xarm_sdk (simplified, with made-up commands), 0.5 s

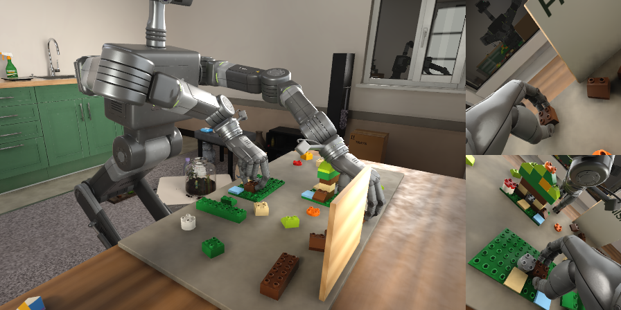R 460 -33 780, 1 0 -100, 100 7 1, 25, tips 16 25 124, 24 66 125, 7 65 125, -10 43 56, -22 42 51. L 742 -5 772, 19 -3 -98, -97 15 -19, 28, tips 15 -22 125, 24 -65 126, 7 -65 126, -10 -40 66, -21 -39 60. Base. Camera 880 -691 1117, -57 76 -31, 80 60 1
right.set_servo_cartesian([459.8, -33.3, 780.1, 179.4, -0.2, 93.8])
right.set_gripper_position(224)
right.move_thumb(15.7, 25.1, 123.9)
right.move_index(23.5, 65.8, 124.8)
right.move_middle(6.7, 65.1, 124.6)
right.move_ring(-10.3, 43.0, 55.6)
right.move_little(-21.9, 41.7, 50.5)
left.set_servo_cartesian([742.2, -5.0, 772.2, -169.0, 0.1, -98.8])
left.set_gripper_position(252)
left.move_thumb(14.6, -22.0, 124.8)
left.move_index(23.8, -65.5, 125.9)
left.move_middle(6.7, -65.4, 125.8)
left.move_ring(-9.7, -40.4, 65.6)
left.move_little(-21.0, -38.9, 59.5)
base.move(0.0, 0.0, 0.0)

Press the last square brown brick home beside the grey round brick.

right.set_servo_cartesian([459.4, -33.7, 779.0, 179.8, 0.1, 93.8])
right.set_gripper_position(114)
right.move_thumb(15.8, 25.0, 123.9)
right.move_index(23.3, 66.3, 124.9)
right.move_middle(6.6, 65.1, 124.6)
right.move_ring(-10.6, 43.3, 55.4)
right.move_little(-21.5, 41.7, 50.5)
left.set_servo_cartesian([742.6, -5.2, 769.3, -169.0, 0.1, -98.8])
left.set_gripper_position(100)
left.move_thumb(18.5, -59.1, 110.6)
left.move_index(21.7, -48.2, 119.5)
left.move_middle(5.3, -49.8, 118.5)
left.move_ring(-9.7, -40.4, 60.6)
left.move_little(-20.1, -40.0, 54.4)
base.move(0.0, -0.1, 0.0)
